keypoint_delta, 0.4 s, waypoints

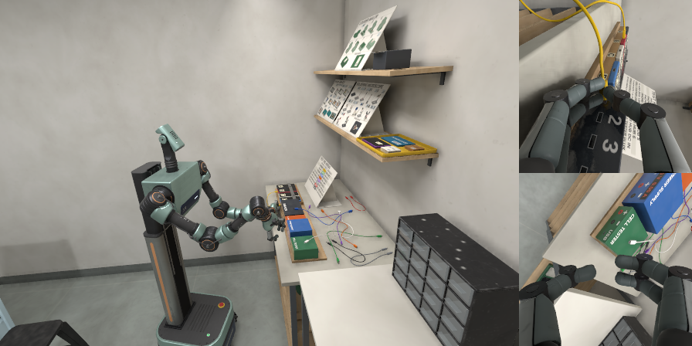R 40 769 1154, 40 86 31, 55 -50 68, 21, tips 0 -19 129, 12 19 131, -12 19 131. L 59 930 1755, 31 25 92, 10 -97 23, 0, tips 0 6 144, 12 -9 147, -12 -10 146. Base. Camera 1800, -3 35 93, 100 8 0

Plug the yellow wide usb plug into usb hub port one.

R500500500503498503498502497t500500500i500500500m500500500 L500500500502487504500513498t500510501i500492501m500495500 B500500500
